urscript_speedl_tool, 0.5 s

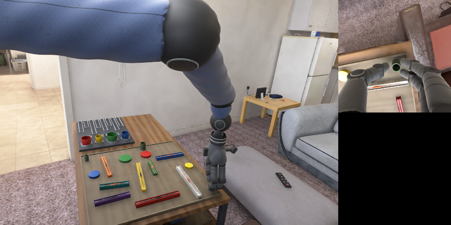R 200 568 740, -1 100 0, 15 0 -99, 27, tips 0 -25 177, 15 24 178, -15 25 178. Base. Camera 616, 2 35 94, 100 -5 0

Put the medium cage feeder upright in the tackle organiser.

speedl(in_tool([0.001, 0.000, 0.012, 0.00, 0.00, 0.00]), a=5)
rq_move(238)
set_thumb([0.000, 0.015, 0.000])
set_index([0.000, -0.014, 0.000])
set_middle([0.000, -0.011, 0.000])
set_base([0.000, 0.000, 0.000])
